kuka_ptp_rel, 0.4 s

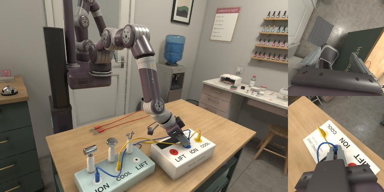R joints 82 59 11 86 -83 -36 36, 263 -686 92, 63 -30 -72, -45 -89 -2, 13. L joints 26 -10 18 141 34 22 149, 299 257 263, 28 -10 -96, 41 -89 21, 94. Torso joints 809. Base. Camera -213 -1046 499, 52 77 -36, 85 -53 9

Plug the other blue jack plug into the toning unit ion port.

R: PTP_REL {A1 0.03, A2 1.47, A3 0.17, A4 -1.24, A5 0.48, A6 -0.05, A7 -0.62}
R: GRIP(0.0)
L: PTP_REL {A1 -0.25, A2 0.00, A3 -0.22, A4 0.10, A5 -0.29, A6 0.00, A7 0.53}
